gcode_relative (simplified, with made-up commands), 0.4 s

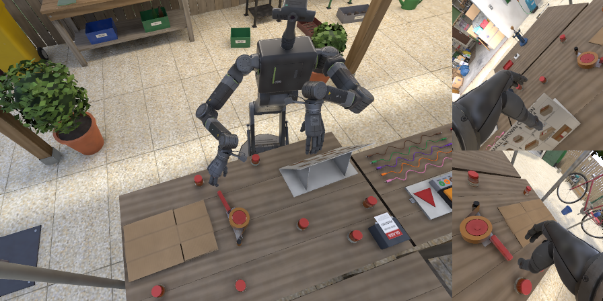R 557 -397 216, 4 5 -100, 71 -70 0, 49, tips 15 17 124, 21 80 125, 4 80 125, -8 27 83, -20 34 91. L 504 -8 421, 0 0 -100, -100 0 0, 96, tips 15 12 123, 21 -106 124, 4 -106 125, -13 -107 122, -28 -104 102. Base. Camera 1069 -350 1281, -54 -1 -84, 7 100 -5

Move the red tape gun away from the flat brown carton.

T1 G91 G1 X53.7 Y15.1 Z-42.3 A1.1 B-0.5 C-17.4 S48.5
T1 M100 (ring) -0.4 1.3 -5.8
T1 M100 (little) 0.5 -0.8 -4.9
